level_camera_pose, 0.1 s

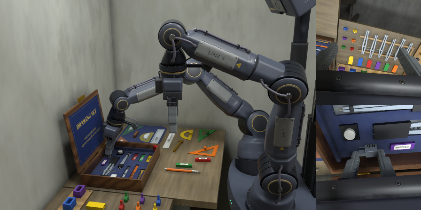R -216 655 1342, -25 97 6, -21 0 -98, 33. L 33 351 890, 0 100 0, -8 0 -100, 110. Base. Camera 695, -1 33 94, 100 3 0
R446664586475597506479500402033 L508588473500600500492500400110 B500500500

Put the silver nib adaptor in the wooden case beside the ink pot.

R446665586475597505479500402025
